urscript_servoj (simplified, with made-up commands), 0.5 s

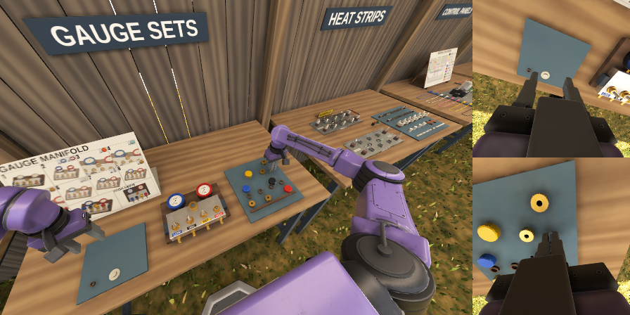R joints 64 65 108 86 -69 -101 50, 530 -407 33, 0 0 -100, 3 -100 0, 6. L joints 128 72 50 121 68 99 -155, 427 305 143, 0 0 -100, 19 -98 0, 50. Torso joints 784. Base. Camera 124 -32 643, 64 -28 -72, -40 -92 0
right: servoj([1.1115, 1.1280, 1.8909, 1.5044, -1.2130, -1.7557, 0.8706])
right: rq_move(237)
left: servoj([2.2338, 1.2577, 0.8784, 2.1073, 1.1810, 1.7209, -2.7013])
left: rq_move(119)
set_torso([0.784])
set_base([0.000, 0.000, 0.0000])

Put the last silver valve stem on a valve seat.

right: servoj([1.1939, 1.1528, 1.9319, 1.6234, -1.0894, -1.9393, 1.0447])
right: rq_move(254)
left: servoj([2.2332, 1.2594, 0.8775, 2.1078, 1.1800, 1.7198, -2.7017])
set_base([0.000, 0.000, -0.0002])
